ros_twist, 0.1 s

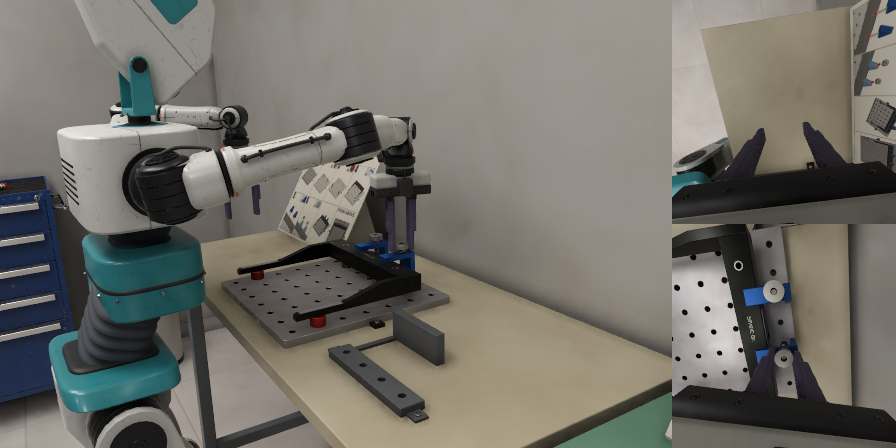R 589 -122 963, 0 0 -100, 94 -34 0, 32. L 388 325 996, 0 0 -100, 100 -5 0, 69. Base. Camera -185 -1121 1337, 50 83 -24, 85 -53 -5

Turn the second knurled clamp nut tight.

right_twist: {linear: {x: 0.000, y: 0.000, z: 0.000}, angular: {x: 0.02, y: -0.02, z: -0.39}}
right_gripper: {position: 0.043}
left_twist: {linear: {x: 0.000, y: 0.000, z: 0.000}, angular: {x: 0.00, y: 0.00, z: 0.00}}
left_gripper: {position: 0.069}
cmd_vel: {linear: {x: 0.000, y: 0.000}, angular: {z: 0.00}}
